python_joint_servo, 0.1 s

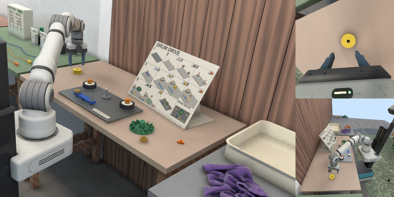R joints -33 54 53 0 73 147, 656 385 59, 0 -1 -100, 91 -41 0, 67. Torso joints 393. Camera -731 -1004 706, 78 49 -39, 56 -82 11
arm.servo_j([-0.575, 0.940, 0.928, -0.005, 1.278, 2.571])
arm.gripper.move(0.067)
torso.move(0.393)

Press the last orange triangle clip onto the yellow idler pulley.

arm.servo_j([-0.583, 1.061, 0.720, -0.002, 1.358, 2.587])
